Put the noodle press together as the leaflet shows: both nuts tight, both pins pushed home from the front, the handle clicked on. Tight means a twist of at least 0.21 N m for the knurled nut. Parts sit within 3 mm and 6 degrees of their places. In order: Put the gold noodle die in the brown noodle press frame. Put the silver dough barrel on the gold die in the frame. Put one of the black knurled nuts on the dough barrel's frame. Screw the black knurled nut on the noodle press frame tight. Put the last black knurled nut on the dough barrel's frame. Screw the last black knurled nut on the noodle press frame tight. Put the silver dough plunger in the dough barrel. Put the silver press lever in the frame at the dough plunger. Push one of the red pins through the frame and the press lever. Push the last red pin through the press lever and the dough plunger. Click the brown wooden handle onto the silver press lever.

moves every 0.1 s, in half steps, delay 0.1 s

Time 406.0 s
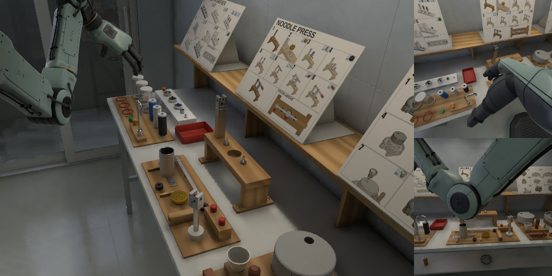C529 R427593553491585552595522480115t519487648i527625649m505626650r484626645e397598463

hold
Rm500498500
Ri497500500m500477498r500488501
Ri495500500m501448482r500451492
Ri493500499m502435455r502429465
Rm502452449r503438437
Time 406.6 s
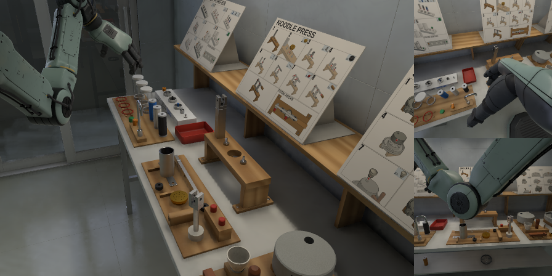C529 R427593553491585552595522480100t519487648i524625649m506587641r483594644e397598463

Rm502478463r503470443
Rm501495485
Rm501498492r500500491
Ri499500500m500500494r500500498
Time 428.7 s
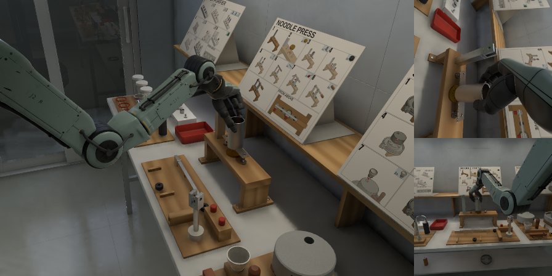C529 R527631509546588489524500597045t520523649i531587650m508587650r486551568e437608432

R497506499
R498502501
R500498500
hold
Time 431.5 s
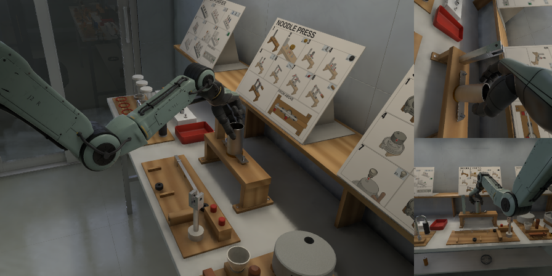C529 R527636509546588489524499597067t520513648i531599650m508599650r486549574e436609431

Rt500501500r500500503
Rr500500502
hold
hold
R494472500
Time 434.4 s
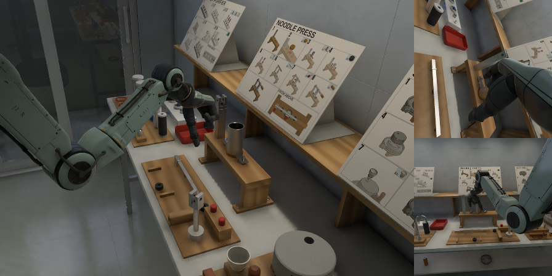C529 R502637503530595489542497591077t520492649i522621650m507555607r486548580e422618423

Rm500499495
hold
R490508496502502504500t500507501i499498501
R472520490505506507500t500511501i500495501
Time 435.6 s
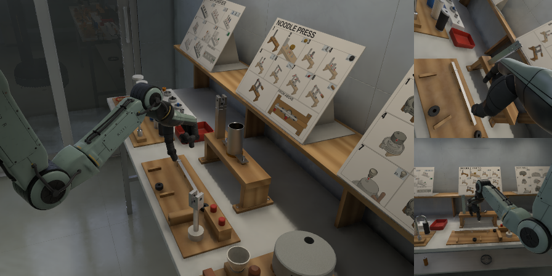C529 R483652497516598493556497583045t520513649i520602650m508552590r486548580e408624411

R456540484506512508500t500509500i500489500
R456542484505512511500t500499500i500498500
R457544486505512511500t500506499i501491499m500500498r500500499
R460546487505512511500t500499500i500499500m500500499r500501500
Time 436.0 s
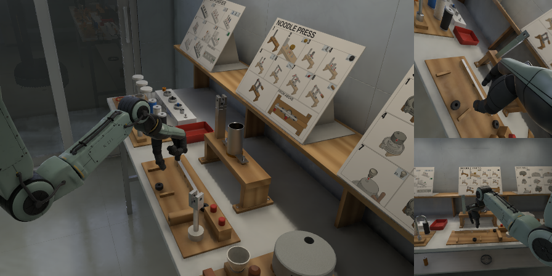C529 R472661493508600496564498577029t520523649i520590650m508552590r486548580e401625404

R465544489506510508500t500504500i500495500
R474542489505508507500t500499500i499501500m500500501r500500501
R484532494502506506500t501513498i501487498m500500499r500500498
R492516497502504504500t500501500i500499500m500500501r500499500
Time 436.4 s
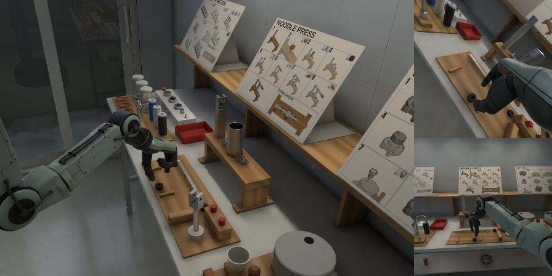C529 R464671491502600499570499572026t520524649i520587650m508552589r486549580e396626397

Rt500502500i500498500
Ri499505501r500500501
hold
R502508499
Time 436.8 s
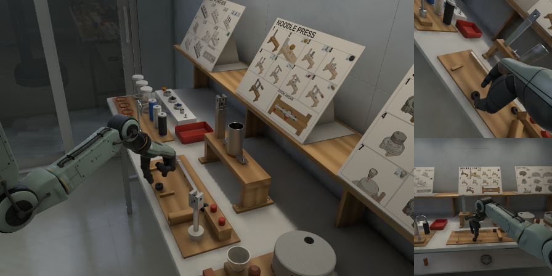C529 R463673491500600500571500571021t520528648i520584650m508552590r486548579e396626397

R503526501t500499500
R503538501t500503500i500497500
R502540499t499505500i500495500
R500530500t499504500
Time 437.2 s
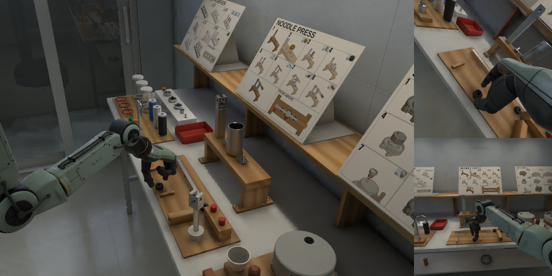C529 R464678491500600500571500571021t520528648i520585650m508552590r486548580e396626397

R500512500t499504500i500495500
Rt500503500i500495500
Rt500503500i500495500
R500500500t501503500i501495500
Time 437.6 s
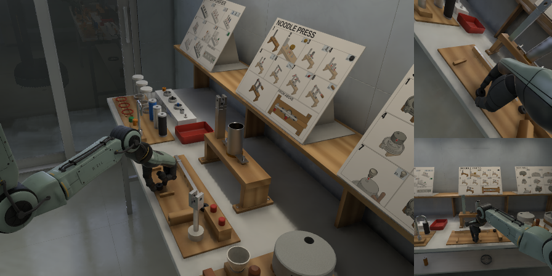C529 R464681491500600500571500571013t519533648i520579650m508552590r486548580e395626396

Rt500504500i500499500
Ri501495499m500500499
Rt501507498i501491497m500500497r500500497
Rt501511497i502486496m500500496r500500496
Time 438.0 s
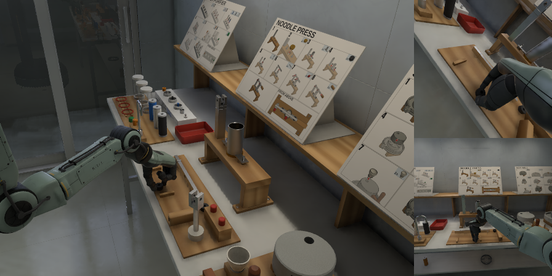C529 R464681491500600500571500571010t519535649i521577650m508552589r486548580e395626396

Rm500500496
Rt501513497m500500496r500500497
R500486500m500500496r500500497
R500460500m500500496r500500497
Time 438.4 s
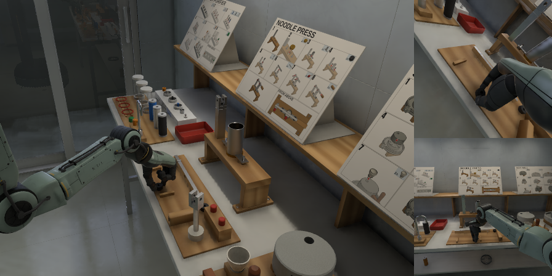C529 R464681491500600500571500571009t519535649i521575650m508552584r486549575e395626396

R503432501m500500496r500501497
R505410502m500500496r500501497
R506400504
R509396507m500500497r500501497
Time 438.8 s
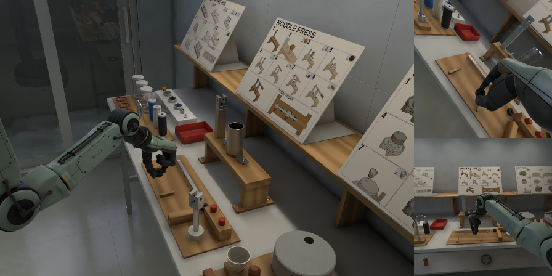C529 R464665491500600501571499570009t519535649i521575650m508552579r486549571e396626398

R515396509
R517396510m500501498r500501498
R521396513498498501500
R526396515498496501500t502513497m500501499r500501499
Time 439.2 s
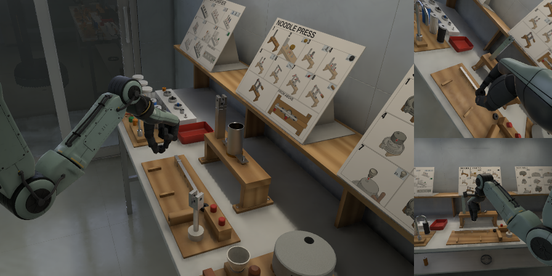C529 R467642493500600501571499571010t519535649i521575650m508553577r486551568e402625406

R529398516498494501500
R532400519498492501500
R537402521500492500500
R542406523500494500500
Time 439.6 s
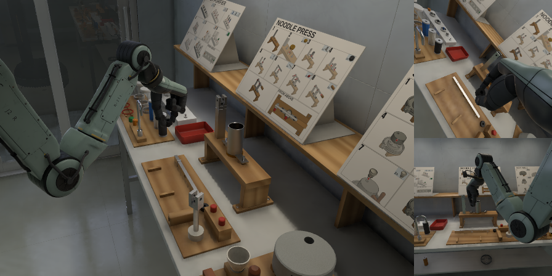C529 R474620497501600500567500574010t520535649i521575650m508554576r486551568e414620420

R548412527498494501500
R557418532498494501500
R566430539501494502500
R577448544500494500500
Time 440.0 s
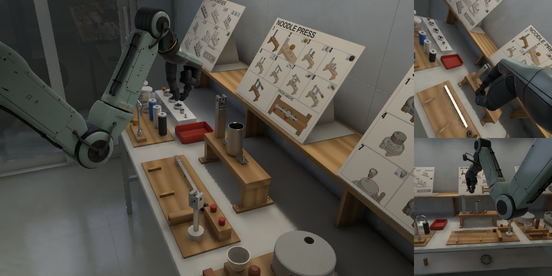C529 R486601503500600500564500577010t520535649i521575650m508554576r486551568e430610434

R582478546502492499500
R585512547502492499500
R578544545502494499500
R569566540504494498500
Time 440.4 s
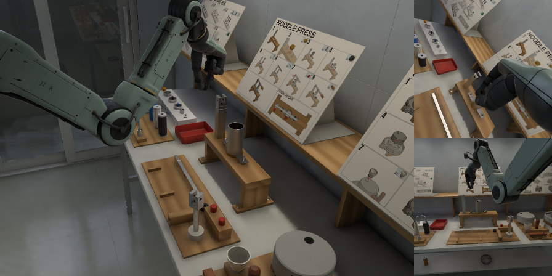C529 R504599514499600499559501581010t520535649i521575650m508554576r486551568e443598442

R558582534503494497500
R548592527503494497500
R540598522503494497500
R532602519503494497500
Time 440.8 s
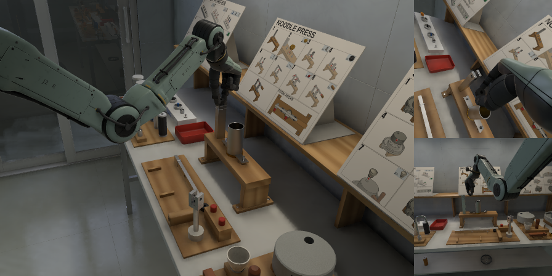C529 R516616521499600499555501584010t520535649i521575650m508554576r486551568e447596442

R524604516502494499500
R517602510502494499500
R510590504
R503572501503498497500
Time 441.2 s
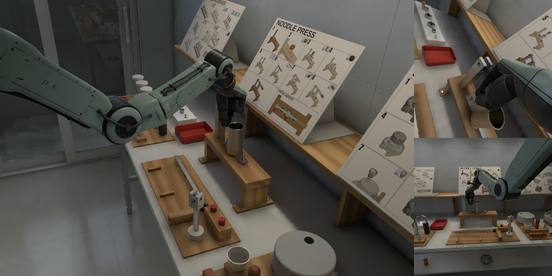C529 R521638524499600499551501586010t520535649i521575650m508554576r486551568e447596441

R499546498
R499522498
hold
hold
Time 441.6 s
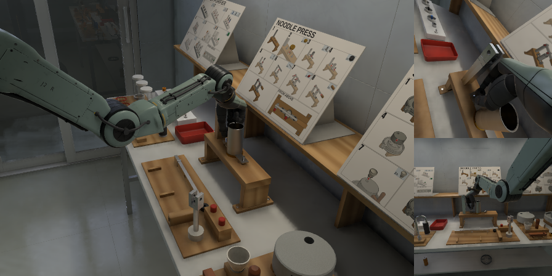C529 R522646524500600500550500587010t520535649i521575650m508554576r486551568e446598439

hold
hold
R500502500500502500500
R500506500
R500506500498502501500
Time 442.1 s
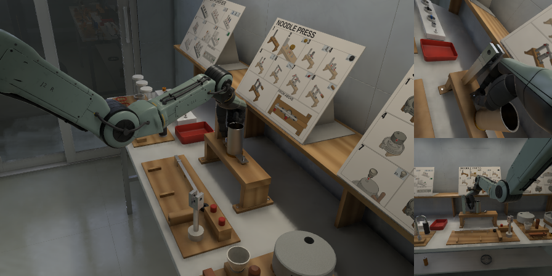C529 R522646524500600500551500586010t520535649i521575650m508554576r486551568e446598439

R500504500
R500504500
R499506498
R500506500
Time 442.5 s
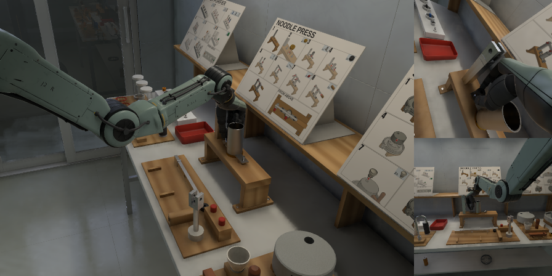C529 R522647524500600499551501586010t520535649i521575650m508554576r486551568e446598440

R500506500
hold
hold
hold
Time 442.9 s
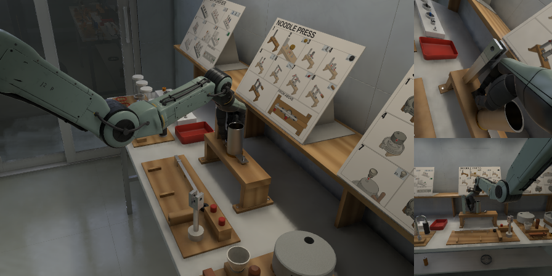C529 R522649524500600500552501586010t520535649i521575650m508554576r486551568e446598439

R500508500
R500514500
hold
hold
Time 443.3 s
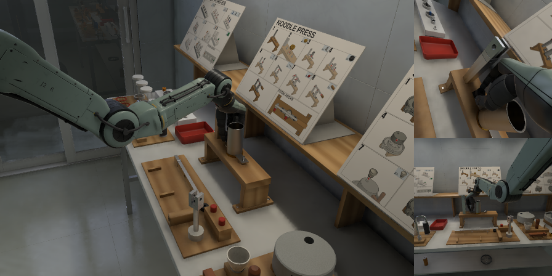C529 R522650524500600499552501586010t520535649i521575650m508554576r486551568e446598439

hold
Rt501505499i501495499m500500501r500500501
Rt500496500i500504500m500500503r500499502
Rt498495500i502504500m500500504r500499503
Rt492498500i507502500r500499503
Rt486503500i513497500m500500503r500500503
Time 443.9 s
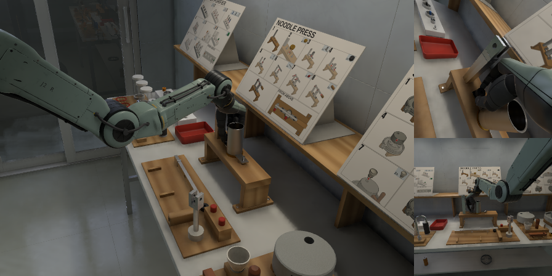C529 R522650524500600500552501586014t519533649i521578650m508554579r486551570e446598439

Rt484508500i515493500
Rt489509500i510492500m500500502r500500502
Rt498510500i503491499
Rt506511499i496490498m500500502
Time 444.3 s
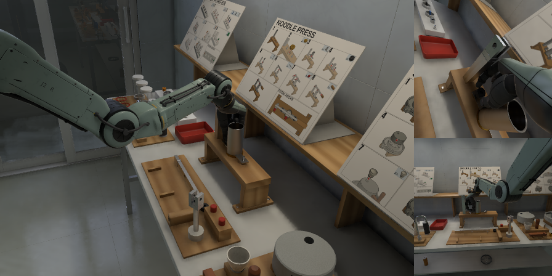C529 R522650524500600500552501586006t502538649i537573650m508554581r486550573e446598439

R498500501t510511499i494488497r500500501
Rt510506500i494492498
Rt510505500
Rt511505499i495494497r500500501
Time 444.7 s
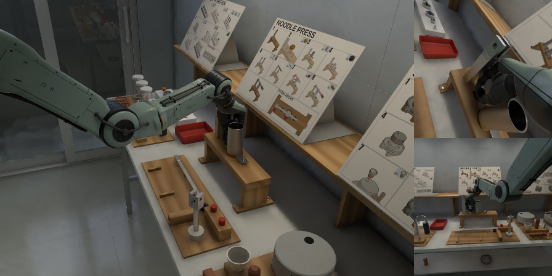C529 R522650524500600500552500586000t504543649i535568650m508554583r486550574e446598439

Rt512506498i494493496
Rt513507498i494493496
Rt513508498i493493497m500500501
Rt514509498i494492497
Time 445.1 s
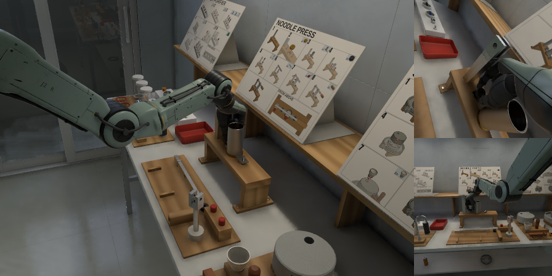C529 R522651524500600500551500586005t508539649i530572650m508554583r486550575e446598439

Rt513510497i494491497
hold
Rt505499499i497501499
Rt503497499i499504499
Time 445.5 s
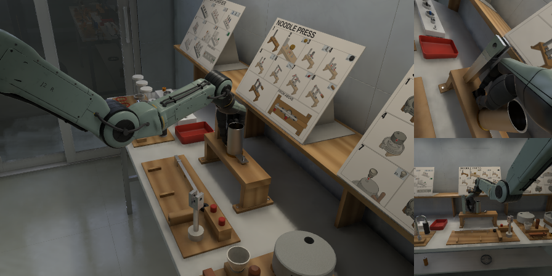C529 R522651524500600500551500586010t517535649i522575651m508554584r486550575e446598439

Rt501496500
Rt496498500i505502500
R500500500t488502500i511498500
Rt484507500i515494501
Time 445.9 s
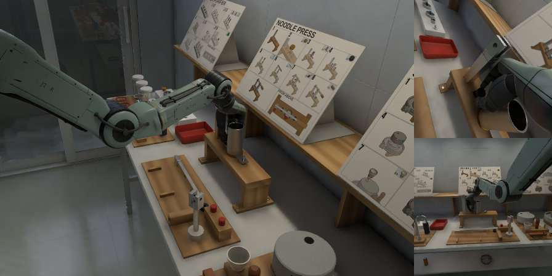C529 R522651524500600500551501586016t518531649i522579650m508554584r486550575e446598439

Rt486509500i513492500
Rt494509500i506491500
Rt503510499i498490498
Rt509512499i494489497
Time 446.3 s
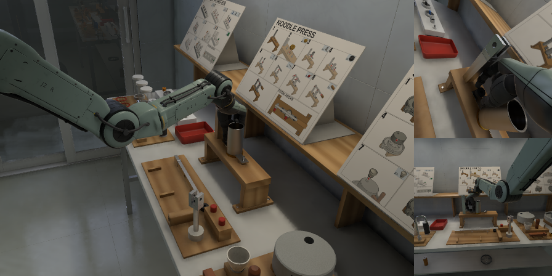C529 R522651524500600500552501586004t501539649i538571650m508554584r486550575e446598439

Rt511507500
Ri495492498
Rt511506499i495493497
Rt512506499i494493497
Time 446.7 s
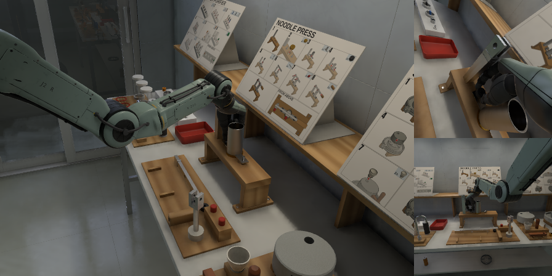C529 R522651524500600500552501586000t504542649i535569650m508554584r486550575e446598439

Rt513506498i493493496
Rt514507498i493492497
Rt514508497i493492496
Rt514510497i494490496
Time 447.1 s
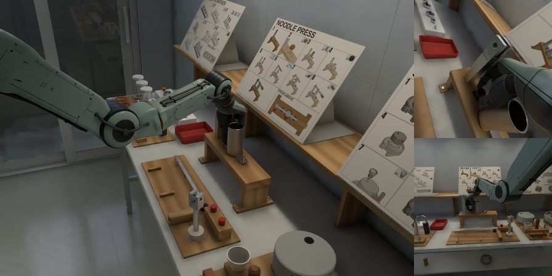C529 R522651524500600500551501586007t508538649i529573651m508554584r486550575e446598439

Rt512512497
Rt506500500i497500500
Rt502498500i499502500
Rt501496500i500504500
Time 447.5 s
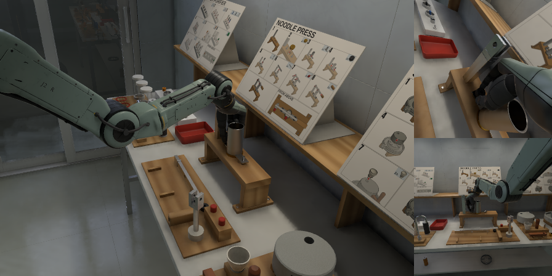C529 R522651524500600500551500586011t518535649i522576650m508554584r486550575e446598439

Rt498497499i502502499
Rt492500500i508500500
Rt486505500i514495500
Rt485509500i515492500
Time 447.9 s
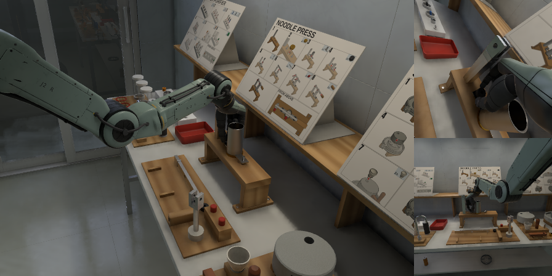C529 R522651524500600500551501586016t516531649i524579650m508554584r486550575e446598439

Rt490509500i509491500
Rt499510500i501491499
Rt507511499i495489497
Rt510511499i493489497
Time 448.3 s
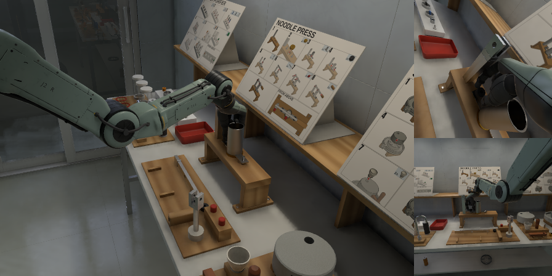C529 R522651524499600500552501586002t502541649i538570650m508554584r486550575e446598439

Rt511506500i495492498
Rt511506500i495493498
Rt512506499i495493497
Rt512507498i494493496
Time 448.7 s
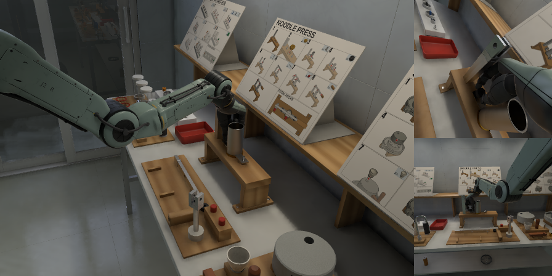C529 R522651524500600500551500586001t505541649i535569651m508554584r486550575e446598439

Rt512507497i493493496
Rt513508497i493492496
Rt512509497i493491497
Rt511511497i495490497
